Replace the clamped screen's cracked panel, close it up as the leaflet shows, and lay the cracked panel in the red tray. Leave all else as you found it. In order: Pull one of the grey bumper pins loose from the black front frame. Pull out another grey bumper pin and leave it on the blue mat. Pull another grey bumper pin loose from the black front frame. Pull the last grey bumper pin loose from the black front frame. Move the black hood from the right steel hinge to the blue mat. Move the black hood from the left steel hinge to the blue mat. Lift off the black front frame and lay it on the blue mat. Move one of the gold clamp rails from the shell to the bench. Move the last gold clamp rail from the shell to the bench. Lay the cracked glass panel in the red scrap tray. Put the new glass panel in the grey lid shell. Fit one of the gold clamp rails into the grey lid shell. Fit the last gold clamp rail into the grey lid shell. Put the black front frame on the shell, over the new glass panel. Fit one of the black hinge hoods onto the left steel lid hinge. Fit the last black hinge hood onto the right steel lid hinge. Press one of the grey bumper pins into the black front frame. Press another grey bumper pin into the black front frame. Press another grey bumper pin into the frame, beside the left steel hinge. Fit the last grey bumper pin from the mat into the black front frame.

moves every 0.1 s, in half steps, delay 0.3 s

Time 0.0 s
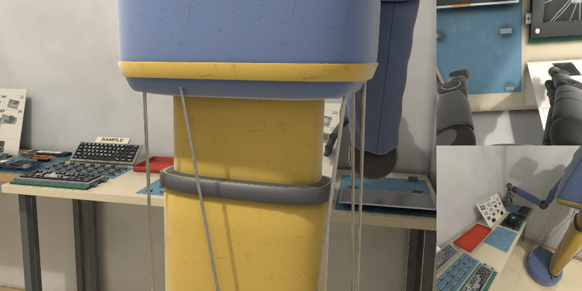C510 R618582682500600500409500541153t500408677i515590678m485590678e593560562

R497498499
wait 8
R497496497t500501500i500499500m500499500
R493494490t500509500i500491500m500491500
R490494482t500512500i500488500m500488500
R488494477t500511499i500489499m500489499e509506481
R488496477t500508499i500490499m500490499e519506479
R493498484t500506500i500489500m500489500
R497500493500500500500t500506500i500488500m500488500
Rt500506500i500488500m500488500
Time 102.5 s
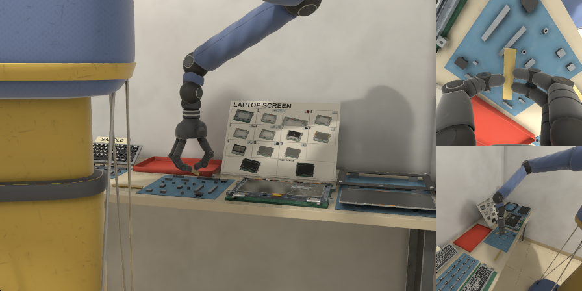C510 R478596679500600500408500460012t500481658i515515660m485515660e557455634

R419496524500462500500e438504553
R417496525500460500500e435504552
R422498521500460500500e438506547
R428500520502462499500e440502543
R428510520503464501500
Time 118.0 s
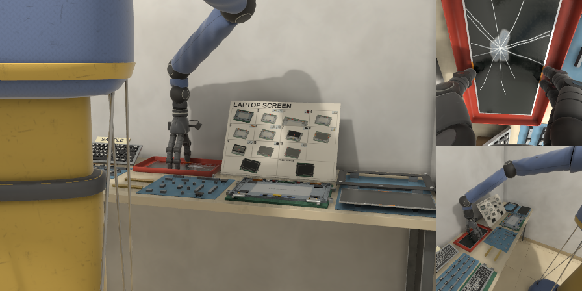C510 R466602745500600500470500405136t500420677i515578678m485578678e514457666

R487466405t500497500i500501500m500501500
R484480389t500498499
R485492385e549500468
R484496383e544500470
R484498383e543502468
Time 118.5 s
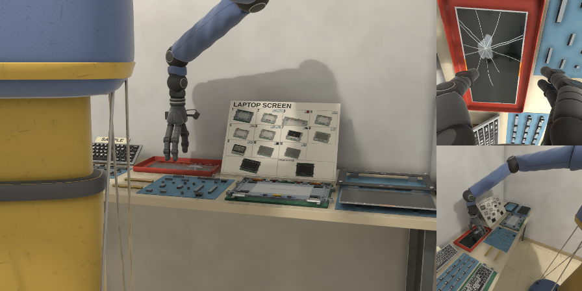C510 R464590732500600501470501405127t500425678i515573679m485574679e526449661

R492500381e542506466
R511498384e550504459
R534498393e560502448
R563498409e573498433
R585498426e578492424
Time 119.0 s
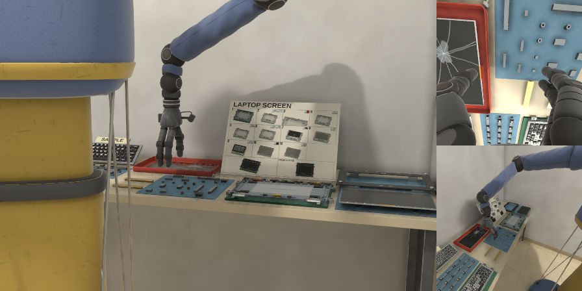C510 R460589702501600501470501405130t500423676i515575678m485576679e539448652

R599498442e577486421
R603498451
R604498454
R606498454
R607496455
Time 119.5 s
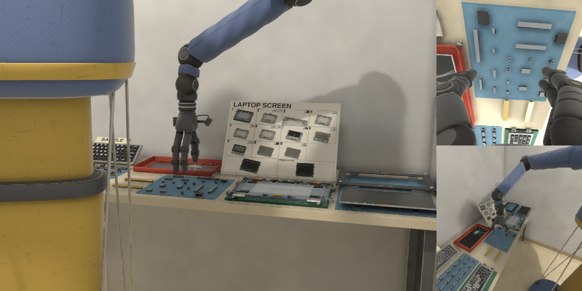C510 R478589680500600501470501405130t500423676i515575678m485576679e558447634

R605496456e554482413
R604496454
R606496454
R606498454
R606498454
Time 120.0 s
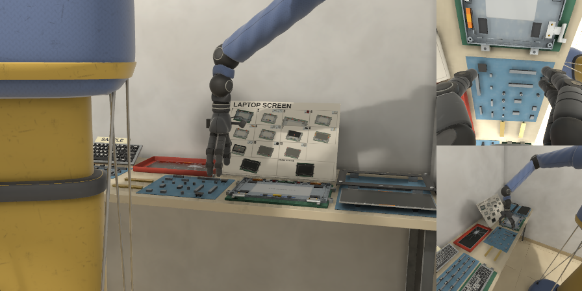C510 R506589668500600500470500405130t500423676i515575678m485576679e575443611

R604496454
R606496454
R604496454
R606498454
R604496454
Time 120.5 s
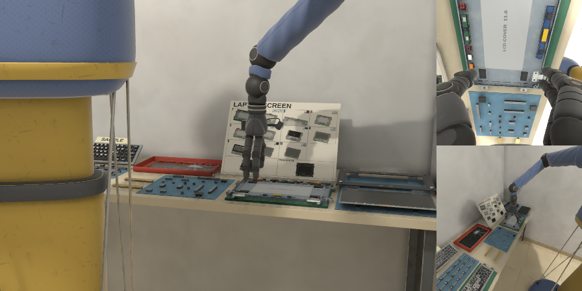C510 R534589656500600500470500405130t500423676i515575678m485576679e586439586

R606496454
R606496454
R606496454
R604496454e505494446
R604498454e503496451
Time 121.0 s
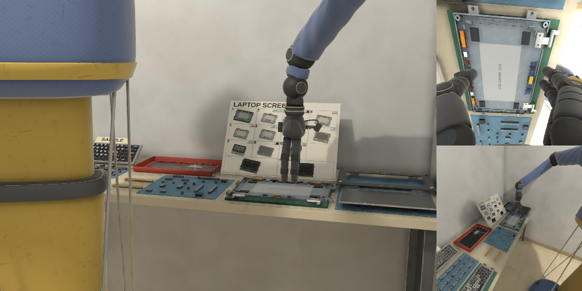C510 R562589645500600500470500405130t500423676i515575678m485576679e591435565

R605498456e502496454
R604496454e502496464
R604496454e501496471
R606494454e501496478
R601496456e502500488
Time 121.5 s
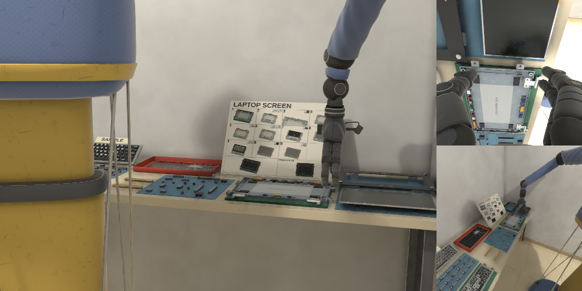C510 R587589634500600500470500405130t500423676i515575678m485576679e593433549

R595498457
R577504466
R556510473
R529516485
R510516493
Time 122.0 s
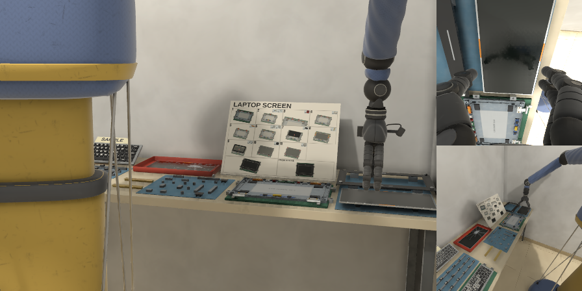C510 R617589622499600500470500405130t500423676i515575678m485576679e593431542

R500508500
hold
hold
hold
R497506497
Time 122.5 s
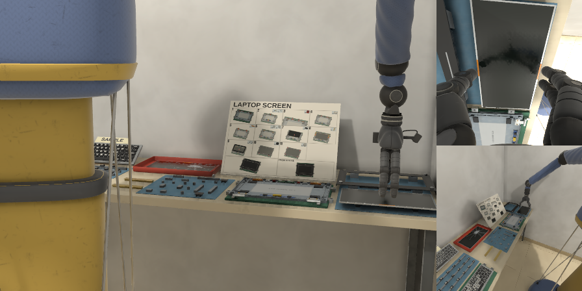C510 R625593619500600500470500405130t500423676i515575678m485576679e593432544

R496518495
R497522497
R497520499
R497512499
R498506496
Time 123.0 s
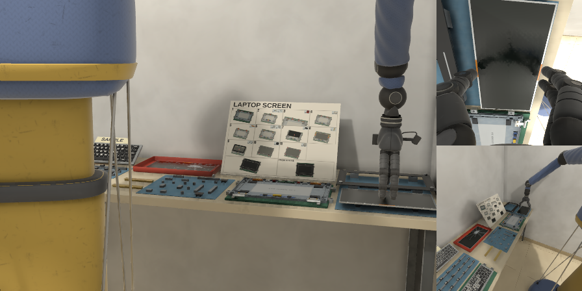C510 R625594619500600500470500405130t500423676i515575678m485576679e593432546

R498504496
R497504497
hold
Rm500500499
Ri500501499
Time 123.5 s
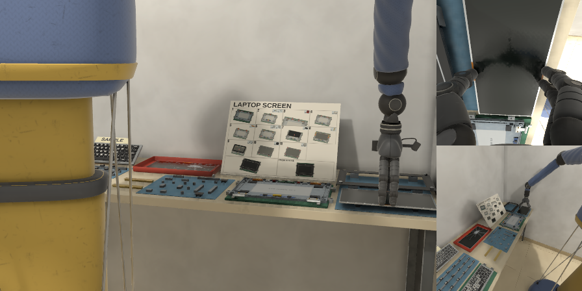C510 R625599619500600500470500405130t500423676i515575678m485576679e593433549

Rt500510501i500493500m500493500
Rt500513500i500488500m500487500
Ri500487500m500487500
Rt500503501i500496501m500496501
Rt500515503i500489502m500489502
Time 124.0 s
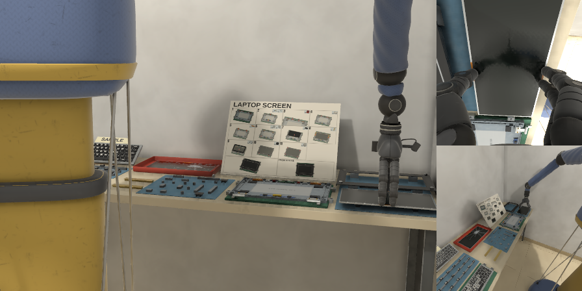C510 R625599618500600500470500405125t500426676i515573678m485573678e593433549

Rt500526503i500481503m500481503
Rt500529502i500478502m500478502
Rt500531500i500476501m500475501
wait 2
R497488499
R496478500
R485468505
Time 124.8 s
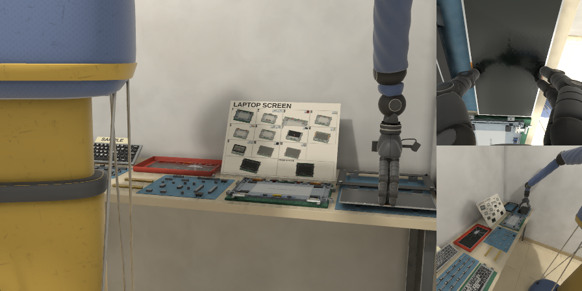C510 R625599618500600499470499405123t500427677i515572678m485572678e593433549

R466462513
R440462526
R418468538
R404480546
R397490549
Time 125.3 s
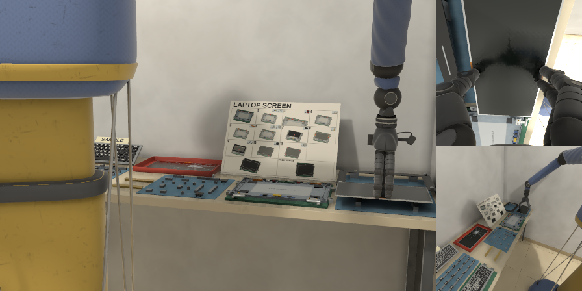C510 R621594620500600500470500405123t500427677i515572678m485572678e593432545

R393496551
R392496552
R393496549
R391496550
R393496549
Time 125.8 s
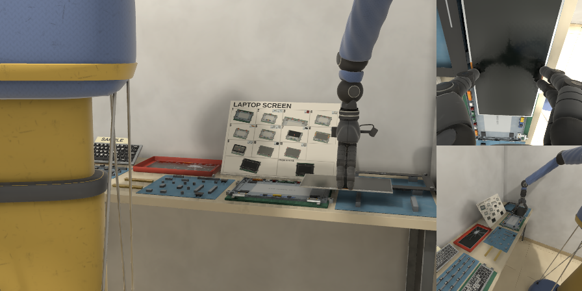C510 R598591632501600500470500405123t500427677i515572678m485572678e593432550

R394496548
R397496549
R402496545
R421502534e487512565
R441506526e487506556
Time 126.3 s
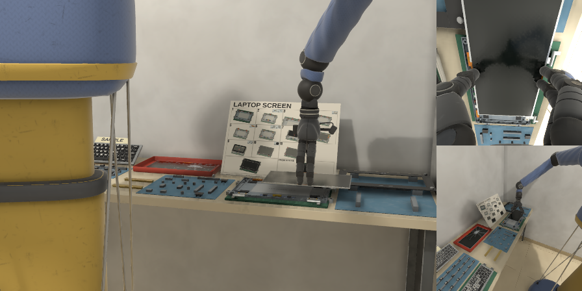C510 R568591647500600500470500405123t500427677i515572678m485572678e591435564

R466510517
R486514504
R497508497
hold
hold
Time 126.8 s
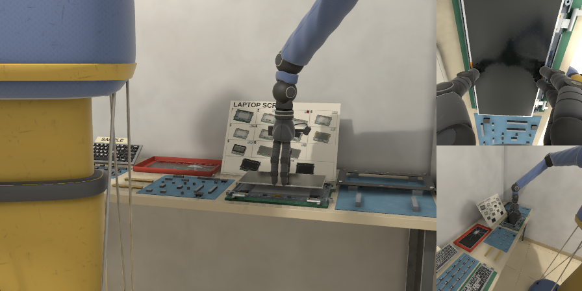C510 R552594655500600500470500405123t500427677i515572678m485572678e588438578

hold
R497506497
R496514495
R496518495
R497516497
R497512499
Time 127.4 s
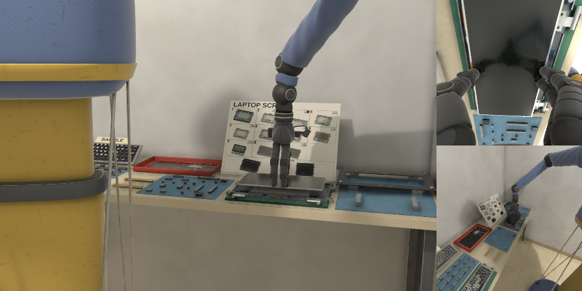C510 R552595655500600500470500405123t500427677i515572678m485572678e588439580

R499506498
R498504496
R498504496
hold
hold
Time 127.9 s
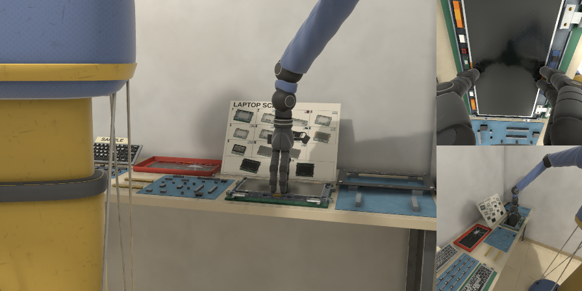C510 R552600654500600500470500405123t500427677i515572678m485572678e587440582

R499500498t500515501i500488501m500488501
R500498500t500500501i500501500m500501500
Rt500498500i500502500m500502500
Rt500497500i500503500m500503500
R499492498t500496499
R498486496t500498500i500501500m500501500
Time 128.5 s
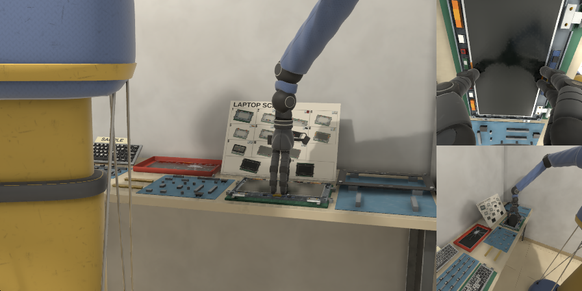C510 R552600655500600500470500405123t500427677i515572678m485572678e587440583

R498480496t500493500i500506500m500506500
R498478496t500495500i500505500m500505500
R497478499
R496480500t500508500i500495500m500495500
R496484500t500515500i500488500m500488500
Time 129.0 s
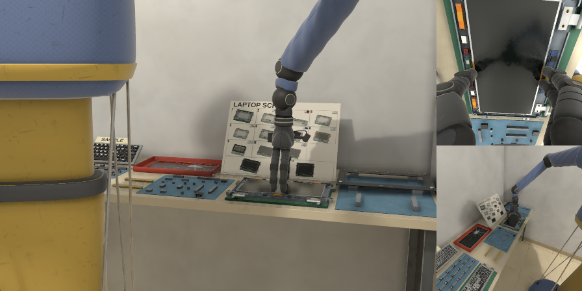C510 R552598654500600500470500405135t500420677i515577678m485577678e587440581

R494486501i500488500m500488500
R486488504i500488500m500488500
R475492507t500503500i500488500m500488500
R459496511t500503500i500488500m500488500
R447496514t500506500i500488500m500488500
